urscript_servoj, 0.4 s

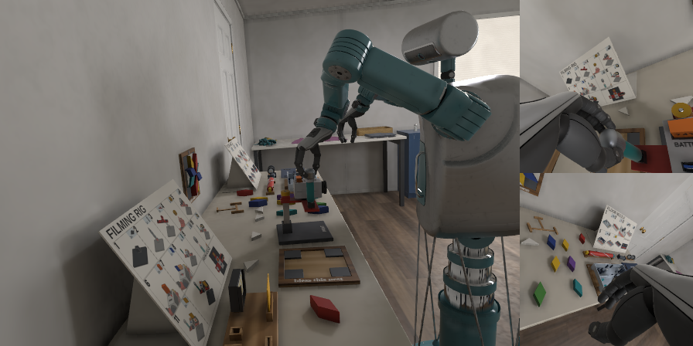R joints 119 63 -91 139 74 -106 105, 408 -278 286, 0 0 -100, 82 -57 0, 31, tips 15 24 124, 24 69 126, 7 70 125. L joints 134 22 -121 116 89 -92 142, 462 165 242, 3 1 -100, -55 -84 -2, 26, tips 16 -26 124, 24 -66 125, 6 -69 125. Torso joints 292. Base. Camera 193 1166 454, 39 -90 -19, -92 -38 -8
servoj([2.0804, 1.0935, -1.5917, 2.4204, 1.2914, -1.8480, 1.8312]) # right
rq_move(173) # right
set_thumb([0.015, 0.024, 0.124]) # right
set_index([0.024, 0.069, 0.126]) # right
set_middle([0.007, 0.070, 0.125]) # right
servoj([2.3332, 0.3808, -2.1146, 2.0282, 1.5537, -1.6037, 2.4805]) # left
rq_move(185) # left
set_thumb([0.016, -0.026, 0.124]) # left
set_index([0.024, -0.066, 0.125]) # left
set_middle([0.006, -0.069, 0.125]) # left
set_torso([0.292])
set_base([0.000, 0.000, 0.0000])

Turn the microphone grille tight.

servoj([2.0783, 1.0920, -1.5937, 2.4201, 1.2886, -1.8475, 1.8324]) # right
rq_move(172) # right
set_thumb([0.014, 0.024, 0.124]) # right
servoj([2.3809, 0.6857, -2.1612, 2.2796, 1.1758, -1.2277, 1.7957]) # left
rq_move(225) # left
set_thumb([0.017, -0.046, 0.118]) # left
set_index([0.023, -0.056, 0.122]) # left
set_middle([0.006, -0.059, 0.121]) # left
set_base([0.000, 0.000, -0.0001])
